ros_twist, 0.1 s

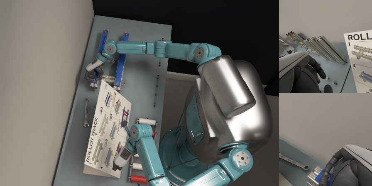R 591 -359 858, 2 55 -84, 100 -4 0, 2, tips 18 34 105, 19 58 107, 7 43 69. L 492 147 1049, 0 0 -100, -70 -71 0, 9, tips 18 -30 106, 18 -64 108, 6 -44 74. Base. Camera 510 421 2365, -10 -41 -91, -99 14 4

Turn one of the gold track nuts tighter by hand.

right_twist: {linear: {x: 0.000, y: 0.000, z: 0.000}, angular: {x: 0.00, y: 0.00, z: 0.00}}
right_gripper: {position: 0.000}
right_thumb: {thumb_x: 0.005, thumb_y: 0.045, thumb_z: -0.034}
right_index: {index_x: 0.011, index_y: -0.046, index_z: -0.033}
right_middle: {middle_x: 0.000, middle_y: 0.000, middle_z: -0.009}
left_twist: {linear: {x: 0.000, y: 0.000, z: 0.000}, angular: {x: 0.00, y: 0.00, z: 0.00}}
left_gripper: {position: 0.009}
left_thumb: {thumb_x: 0.000, thumb_y: 0.000, thumb_z: 0.000}
left_index: {index_x: 0.000, index_y: 0.000, index_z: 0.000}
left_middle: {middle_x: 0.000, middle_y: 0.000, middle_z: 0.000}
cmd_vel: {linear: {x: 0.000, y: 0.000}, angular: {z: 0.00}}
